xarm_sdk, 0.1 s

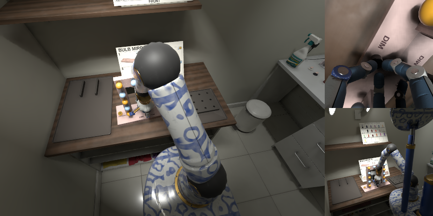R 479 153 53, 16 2 -99, 98 8 16, 12, tips 0 -12 146, 12 7 147, -14 8 146. Base. Head -10 55. Camera 11 139 756, 56 -10 -82, -17 -99 0
arm.set_servo_cartesian([478.9, 153.0, 53.2, 170.5, -0.2, 94.7])
arm.set_gripper_position(72)
arm.move_thumb(0.0, -11.7, 146.4)
arm.move_index(12.1, 7.2, 146.9)
arm.move_middle(-14.0, 8.4, 146.4)
base.move(0.0, 0.0, 0.0)
head.move(-9.8, 55.2)

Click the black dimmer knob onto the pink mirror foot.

arm.set_servo_cartesian([478.8, 153.1, 43.0, 170.5, -0.2, 94.7])
arm.set_gripper_position(30)
arm.move_thumb(0.0, -9.0, 146.9)
arm.move_index(8.4, 5.1, 146.8)
arm.move_middle(-10.0, 5.4, 146.4)
head.move(-9.7, 55.2)
